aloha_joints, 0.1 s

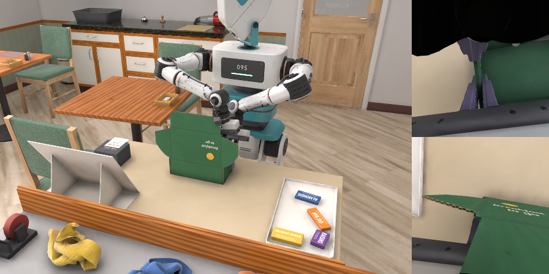R joints 97 9 -104 89 95 -68 74, 450 50 97, 6 14 -99, 9 -99 -14, 0. L joints 97 12 -121 121 -125 76 -59, 405 48 35, 46 5 -89, 4 -100 -4, 10. Torso joints 338. Base. Camera 1638 511 845, -81 -38 -45, -42 91 -1
[1.697, 0.208, -2.106, 2.106, -2.173, 1.319, -1.036, 0.08, 1.693, 0.160, -1.816, 1.560, 1.663, -1.193, 1.300, 0.00, 0.338, 0.000, 0.000, 0.000]

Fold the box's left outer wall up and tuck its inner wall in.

[1.680, 0.186, -2.116, 2.071, -2.152, 1.311, -1.062, 0.06, 1.664, 0.154, -1.830, 1.540, 1.646, -1.176, 1.289, 0.00, 0.337, 0.000, 0.000, 0.000]
